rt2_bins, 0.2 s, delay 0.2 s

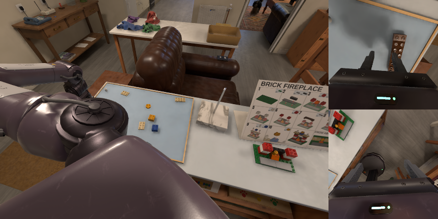R 467 -298 356, 4 -2 -100, -10 -100 2, 110. L 52 630 50, 0 -1 -100, -74 67 -1, 46. Base. Head 54 50. Camera 93 69 635, 38 51 -77, 81 -59 0

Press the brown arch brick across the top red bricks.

0 128 128 128 128 128 128 0 128 128 128 128 128 128 147 123 134 128 128 128
